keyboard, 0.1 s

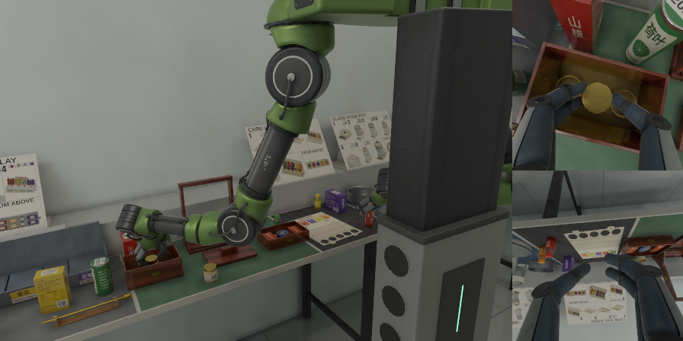R 368 498 1168, -33 71 62, -88 0 -48, 20, tips 0 -19 146, 12 18 147, -12 18 147. L -377 596 1059, -28 88 38, 81 0 59, 34, tips 0 26 144, 12 -24 146, -12 -26 146. Base. Camera 664, -1 27 96, 100 4 0

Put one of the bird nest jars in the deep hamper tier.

L> f1 x15
